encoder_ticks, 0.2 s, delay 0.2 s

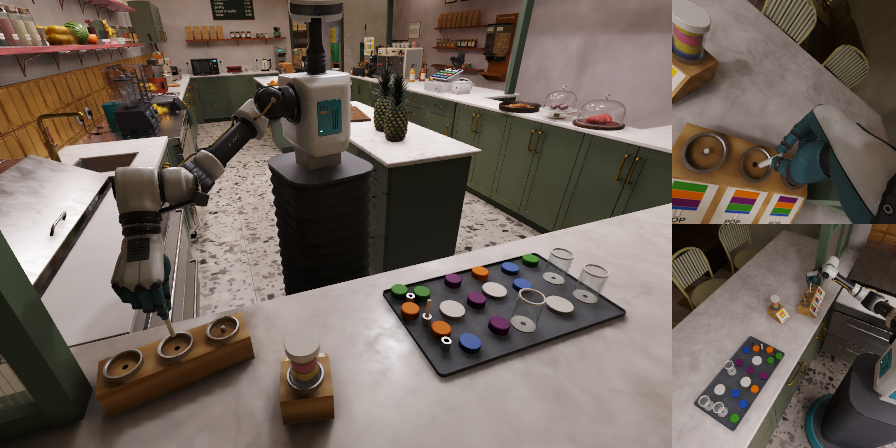R joints 26 56 85 47 -77 11, 499 -583 162, 0 0 -100, 96 -28 0, 0, tips 16 38 124, 16 56 126, 7 44 65, -10 42 58, -22 41 53. Torso joints 429. Base. Camera 1051 -531 580, -77 42 -48, 49 87 -2
2342,2688,3020,2579,1176,2178,0,16,38,124,16,56,126,7,44,65,-10,42,58,-22,41,53,429,0,0,2048

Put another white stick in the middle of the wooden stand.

2335,2666,3001,2560,1198,2166,0,17,43,123,16,51,124,7,44,66,-10,42,60,-21,40,54,429,0,0,2048
